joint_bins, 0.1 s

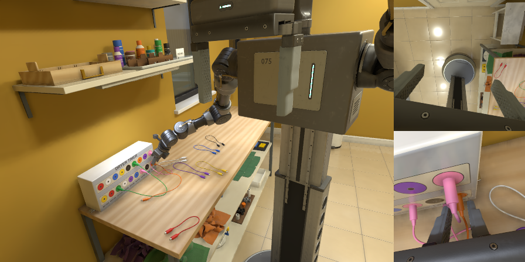R joints -36 27 37 95 -14 -54 75, 184 -725 77, 16 -58 -80, -97 -25 -1, 27. L joints 138 -1 -133 66 -77 61 143, 574 127 641, 0 0 -100, 0 -100 0, 110. Torso joints 931. Base. Camera 819 290 717, -65 -66 -38, -69 72 -8

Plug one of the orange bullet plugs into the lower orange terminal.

122 121 138 148 113 117 136 62 127 128 128 128 128 127 128 255 129 128 128 128
